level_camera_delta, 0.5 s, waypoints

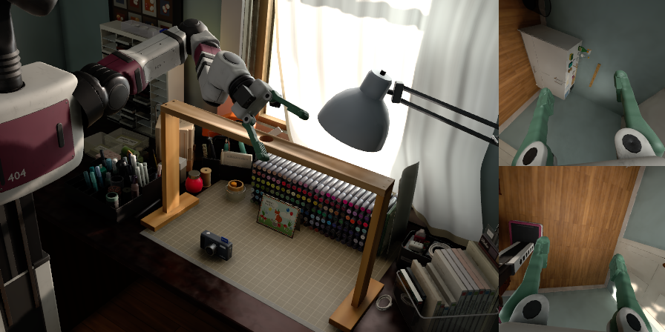R -479 361 415, 4 95 -30, -62 -22 -76, 100. L 96 468 913, 56 33 -76, 60 -79 11, 100. Camera 1053, 3 51 86, 100 -7 0

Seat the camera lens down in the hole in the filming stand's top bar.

R499500499 L533641557512457552500
